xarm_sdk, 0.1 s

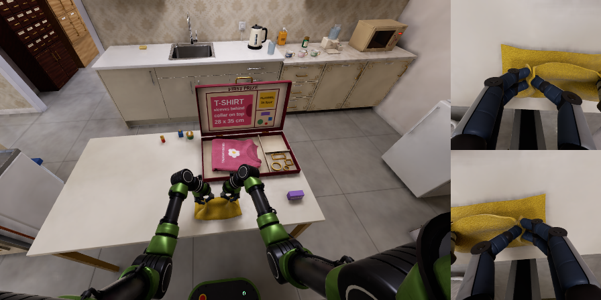R 531 -81 62, 0 0 -100, -1 -100 0, 0, tips 0 -15 143, 12 -1 145, -12 0 145. L 530 65 62, 0 0 -100, -1 -100 0, 0, tips 0 16 143, 12 -2 147, -12 -1 145. Base. Head -6 49. Camera 112 -8 937, 65 -7 -75, -10 -100 0
right.set_servo_cartesian([530.8, -80.8, 62.1, 180.0, 0.2, -0.3])
right.set_gripper_position(0)
right.move_thumb(0.0, -14.5, 143.4)
right.move_index(11.5, -0.7, 144.7)
right.move_middle(-11.5, -0.5, 144.7)
left.set_servo_cartesian([530.2, 65.3, 62.2, -179.9, 0.1, -0.5])
left.set_gripper_position(0)
left.move_thumb(0.0, 15.6, 143.2)
left.move_index(11.5, -1.7, 146.5)
left.move_middle(-11.5, -1.2, 145.2)
base.move(0.0, 0.0, 0.0)
head.move(-5.7, 48.8)

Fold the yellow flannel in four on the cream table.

right.set_servo_cartesian([540.9, -79.7, 50.2, 179.9, 0.0, -0.3])
right.move_thumb(0.0, 9.9, 130.3)
right.move_index(11.5, -18.2, 134.5)
right.move_middle(-11.5, -17.4, 135.0)
left.set_servo_cartesian([540.5, 66.3, 50.6, -180.0, 0.0, -0.5])
left.move_thumb(0.0, -9.0, 131.1)
left.move_index(11.5, 21.1, 133.0)
left.move_middle(-11.5, 17.7, 134.1)
base.move(0.2, 0.0, 0.0)
